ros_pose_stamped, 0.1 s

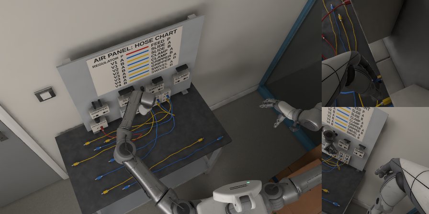R 454 -299 397, 16 24 -96, 94 27 23, 104, tips 9 -10 133, 25 112 135, 6 113 135, -11 113 131. L 777 268 102, 47 -50 -73, 25 -72 65, 0, tips 18 -40 122, 19 -62 123, 7 -49 68, -11 -46 60. Base. Camera -90 383 1598, 49 -11 -87, -17 -98 2
right_pose: {position: {x: 0.4537, y: -0.2986, z: 0.3969}, orientation: {x: -0.587, y: -0.796, z: -0.147, w: 0.007}}
right_gripper: {position: 0.1037}
right_thumb: {thumb_x: 0.0088, thumb_y: -0.0100, thumb_z: 0.1331}
right_index: {index_x: 0.0248, index_y: 0.1123, index_z: 0.1349}
right_middle: {middle_x: 0.0065, middle_y: 0.1127, middle_z: 0.1353}
right_ring: {ring_x: -0.0114, ring_y: 0.1131, ring_z: 0.1313}
left_pose: {position: {x: 0.7769, y: 0.2682, z: 0.1016}, orientation: {x: 0.907, y: 0.202, z: 0.189, w: 0.318}}
left_gripper: {position: 0.0000}
left_thumb: {thumb_x: 0.0180, thumb_y: -0.0402, thumb_z: 0.1220}
left_index: {index_x: 0.0190, index_y: -0.0616, index_z: 0.1228}
left_middle: {middle_x: 0.0071, middle_y: -0.0488, middle_z: 0.0676}
left_ring: {ring_x: -0.0111, ring_y: -0.0464, ring_z: 0.0599}
base: {forward: 0.0000, left: 0.0000, turn_left: 0.000}

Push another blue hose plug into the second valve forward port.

right_pose: {position: {x: 0.4553, y: -0.2984, z: 0.3963}, orientation: {x: -0.587, y: -0.796, z: -0.147, w: 0.007}}
right_index: {index_x: 0.0249, index_y: 0.1122, index_z: 0.1349}
right_middle: {middle_x: 0.0065, middle_y: 0.1127, middle_z: 0.1354}
right_ring: {ring_x: -0.0114, ring_y: 0.1131, ring_z: 0.1314}
left_pose: {position: {x: 0.7867, y: 0.2713, z: 0.1008}, orientation: {x: 0.906, y: 0.202, z: 0.191, w: 0.319}}
left_thumb: {thumb_x: 0.0220, thumb_y: -0.0711, thumb_z: 0.1050}
left_index: {index_x: 0.0260, index_y: -0.0326, index_z: 0.1020}
left_middle: {middle_x: 0.0071, middle_y: -0.0488, middle_z: 0.0675}
left_ring: {ring_x: -0.0111, ring_y: -0.0465, ring_z: 0.0598}
base: {forward: 0.0001, left: 0.0001, turn_left: 0.000}
